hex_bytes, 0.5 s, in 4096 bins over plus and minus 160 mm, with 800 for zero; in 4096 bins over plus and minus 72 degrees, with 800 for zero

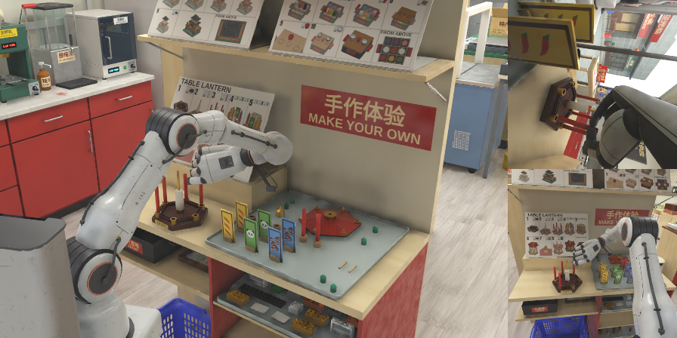R -174 701 1565, -52 48 70, -82 -4 -58, 0, tips 25 52 155, 26 78 157, 10 63 90, -14 61 80, -32 59 73. Base. Camera 831, 0 39 92, 100 0 0

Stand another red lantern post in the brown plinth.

8148148188107DE7E0FFD800800800800800800800800800800800800800800800800800800
